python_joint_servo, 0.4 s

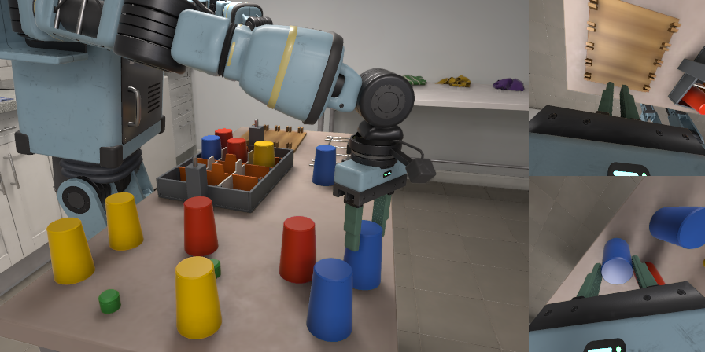R joints 93 38 -107 44 -78 74 -130, 581 -440 83, -1 -1 -100, -71 -71 1, 52. L joints 117 72 -120 127 -93 77 -136, 332 334 155, 0 0 -100, -18 -98 0, 13. Torso joints 516. Base. Camera 483 -964 386, -10 92 -37, 99 10 -1
right.servo_j([1.619, 0.660, -1.867, 0.761, -1.369, 1.286, -2.271])
right.gripper.move(0.052)
left.servo_j([2.035, 1.254, -2.093, 2.221, -1.615, 1.339, -2.373])
left.gripper.move(0.013)
torso.move(0.516)
base.move(0.000, 0.000, 0.000)

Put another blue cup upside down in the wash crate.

right.servo_j([1.732, 0.791, -1.905, 1.158, -1.430, 1.295, -2.008])
right.gripper.move(0.049)
left.servo_j([2.035, 1.254, -2.093, 2.220, -1.615, 1.339, -2.374])
